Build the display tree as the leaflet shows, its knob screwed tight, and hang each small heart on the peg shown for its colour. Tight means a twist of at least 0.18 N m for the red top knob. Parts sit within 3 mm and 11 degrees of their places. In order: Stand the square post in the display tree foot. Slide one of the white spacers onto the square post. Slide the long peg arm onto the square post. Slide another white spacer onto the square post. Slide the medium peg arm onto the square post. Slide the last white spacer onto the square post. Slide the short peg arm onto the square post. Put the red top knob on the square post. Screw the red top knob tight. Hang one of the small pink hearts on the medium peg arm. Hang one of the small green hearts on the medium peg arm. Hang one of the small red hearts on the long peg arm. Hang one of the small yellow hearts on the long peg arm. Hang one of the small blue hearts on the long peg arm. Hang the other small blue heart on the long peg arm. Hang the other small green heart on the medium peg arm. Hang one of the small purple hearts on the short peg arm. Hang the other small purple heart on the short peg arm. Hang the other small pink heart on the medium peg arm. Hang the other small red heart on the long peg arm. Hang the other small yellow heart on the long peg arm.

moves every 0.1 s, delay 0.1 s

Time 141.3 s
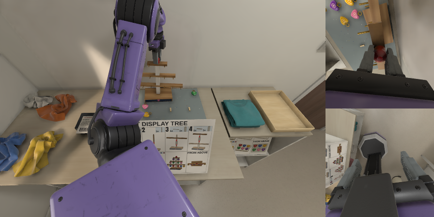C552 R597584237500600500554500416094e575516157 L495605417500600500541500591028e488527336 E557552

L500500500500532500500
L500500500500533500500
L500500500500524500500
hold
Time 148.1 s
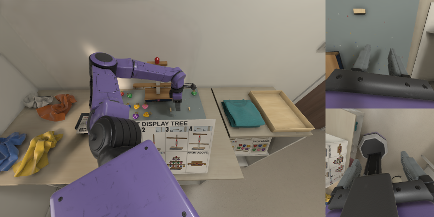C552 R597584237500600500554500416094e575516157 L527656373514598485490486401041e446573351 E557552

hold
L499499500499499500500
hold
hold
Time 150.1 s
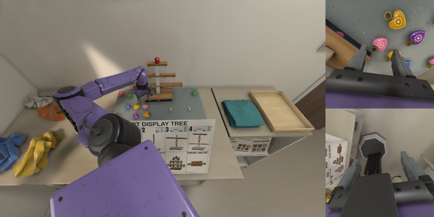C552 R597584237500600500554500416094e575516157 L473662390500600500418500443056e418590328 E557552

hold
L501512500
L501524500
L501532500
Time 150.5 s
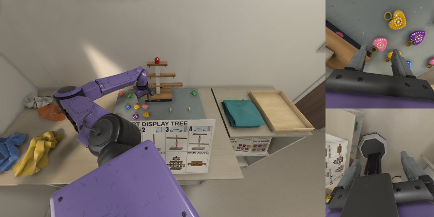C552 R597584237500600500554500416094e575516157 L473665390500600500418500443056e419590329 E557552

L500530500500500500500
L500525500
L500519500
L500512500
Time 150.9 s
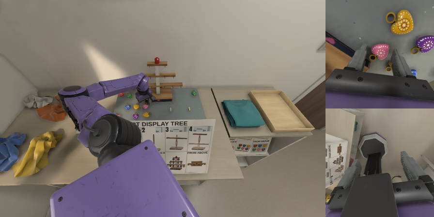C552 R597584237500600500554500416094e575516156 L473674390500600500418500443056e421592330 E557552

hold
hold
hold
L500499500500500500480
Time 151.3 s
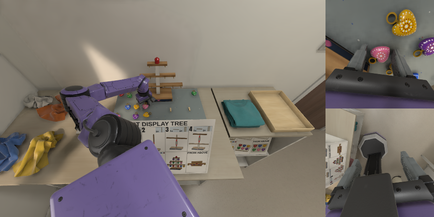C552 R597584237500600500554500416094e575516157 L473676390500600500418500443056e421592331 E557552

hold
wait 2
L500500499
hold
hold
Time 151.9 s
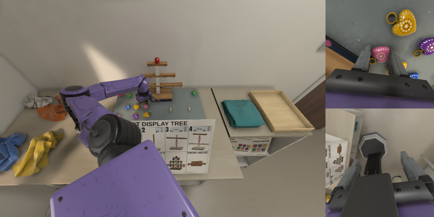C552 R597584237500600500554500416094e575516157 L473676390500600500418500443040e421592331 E557552

L500500500
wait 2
L502488501504500500500
L504476502509500501500
L513465504519499501500
L522462505527499502500
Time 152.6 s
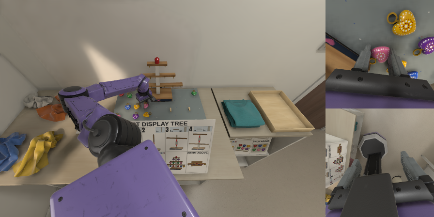C552 R597584236500600500554500416094e575516156 L474671390500600506418503443040e418592328 E557552

L533462507533498501500
L541463508536498501500
L546465509536498500500e506500508
L549466509536499500500
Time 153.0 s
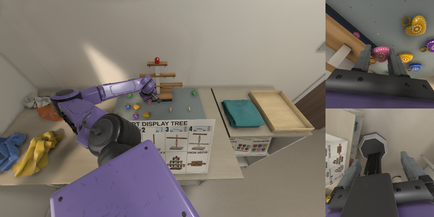C552 R597584237500600500554500416094e575516157 L484659393497591541419522446040e417591327 E557552

L549467510536499500500
L549468510536499500500
L549469511537499500500
L548470512537500500500
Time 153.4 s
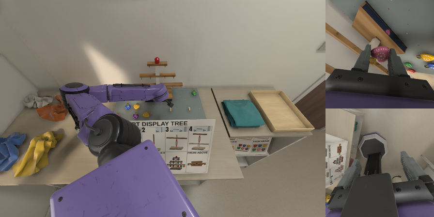C552 R597584237500600500554500416094e575516157 L501648396496567574420542458040e427586338 E557552

L546471515537500500500
L542473517536500499500
L535476522535500499500
L527480523533500499500
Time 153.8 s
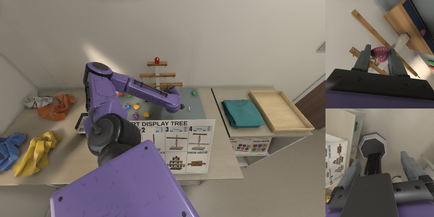C552 R597584237500600500554500416094e575516157 L515639401496530595420556479040e451575352 E557552

L517487518523500500500
L509493509512500500500
hold
hold
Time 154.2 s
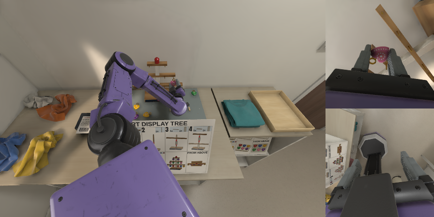C552 R597584236500600500554500416094e574516156 L521635406496506600420560493040e463573355 E557552

hold
hold
L499500506500499500500
L498500511500497501500
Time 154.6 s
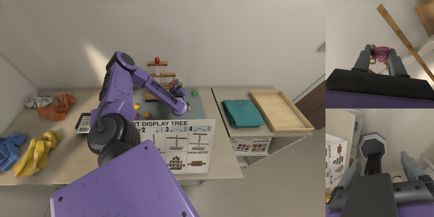C552 R597584237500600500554500416094e575516157 L521634406496506600420560493040e463573355 E557552

L497500515
L498502515
L499503514
L499505513
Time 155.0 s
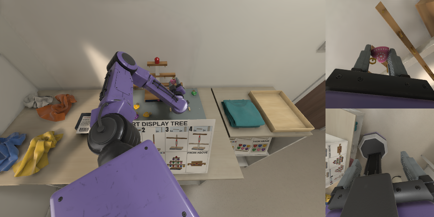C552 R597584237500600500554500416094e575516157 L521635411493505600420559491040e464573355 E557552

hold
L500502505
hold
hold
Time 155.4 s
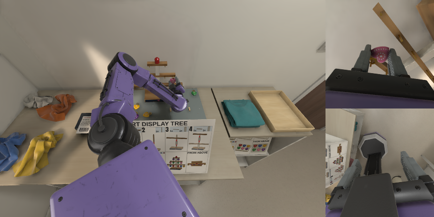C552 R597584237500600500554500416094e575516157 L520636414493505600420559491040e464574355 E557552

hold
L500500500500500500514
L500500500500500500508
hold
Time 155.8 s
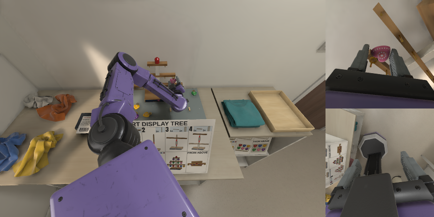C552 R597584237500600500554500416094e575516157 L520636414493506600420559491048e464574356 E557552

hold
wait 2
L501500482
L502500467499500497500
L508504464493500484500
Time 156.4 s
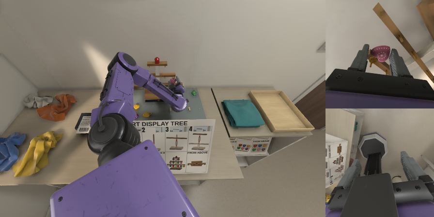C552 R597584236500600500554500416094e575516156 L521636411493506600420559491048e465573355 E557552

L514507475486500470500
L521511491481498459500
L527514502478496455500
L532516510477493454500
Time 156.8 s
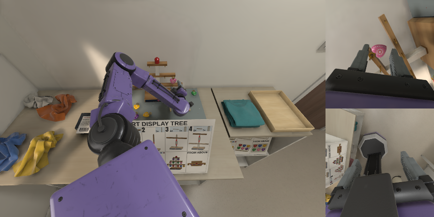C552 R597584237500600500554500416094e575516157 L526638404497522597443580480048e461575355 E557552

L535517514475491455500
L537518516474488456500
L538518517473485458500
L538518519473482459500
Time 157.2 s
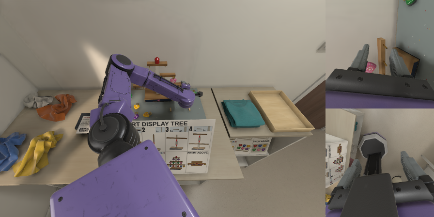C552 R597584237500600500554500416094e575516157 L537644408505548588492588452048e463575355 E557552

L539519520472480461500
L538520520471477463500
L537520519470475465500e527511501
L535519518470473468500e530515500
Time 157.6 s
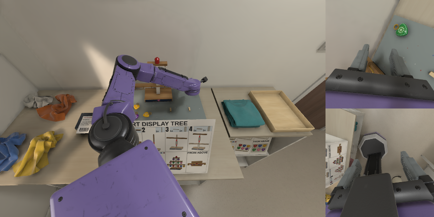C552 R597584237500600500554500416094e575516156 L550651415512570570541561432048e471577356 E557552

L533520517469471470500
L528521513468469473500
L522522510469470477500
L514516505478478484500
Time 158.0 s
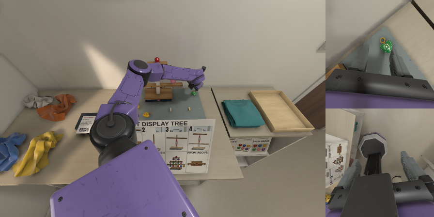C552 R597584237500600500554500416094e575516157 L560658420518586547577517439048e483583355 E557552

hold
hold
hold
L499500500500500500500
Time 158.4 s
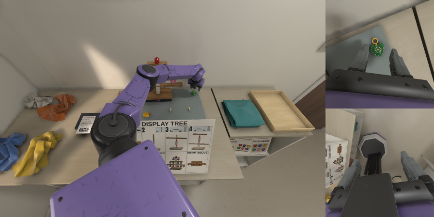C552 R597584237500600500554500416094e575516157 L563661421521591537586500450048e486585354 E557552

L500500500
L500507502500504500508
L500517505500512500500
L499527506500516500500
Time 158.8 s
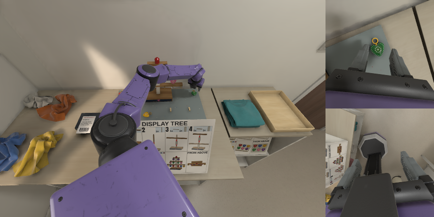C552 R597584237500600500554500416094e575516157 L563662421522591536585500448057e486586354 E557552

L500529506500514500500
L502527505500508500500
L503522504
L502516503
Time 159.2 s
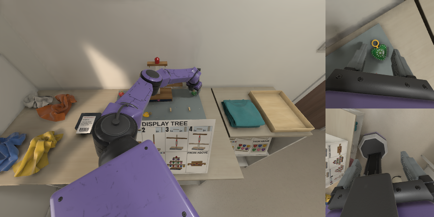C552 R597584236500600500554500416094e575516156 L563671423527591532577500436056e491592352 E557552

L501508502
hold
hold
hold
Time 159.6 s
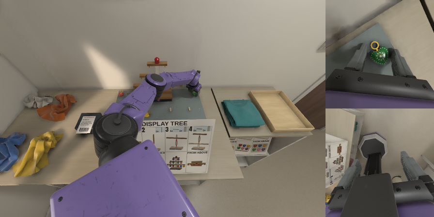C552 R597584237500600500554500416094e575516157 L563674424527591532577500436056e493594351 E557552

hold
L500500500500500500481
hold
hold
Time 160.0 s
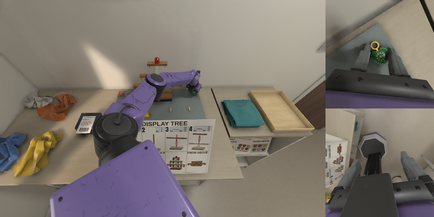C552 R597584237500600500554500416094e575516157 L563674424527591532577500436040e493594351 E557552

hold
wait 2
L500488499504501499500
L498476498510501499500
L492467493519501498500
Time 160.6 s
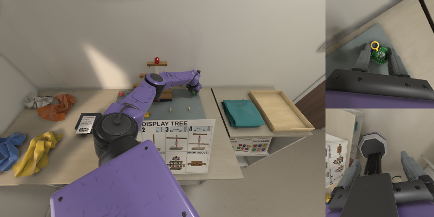C552 R597584236500600500554500416094e574516156 L563671424528589536576502435040e489591352 E557552

L487466486526501497500e443477511
L481466477531502496500
L478465471534502495500
L474465467536501496500
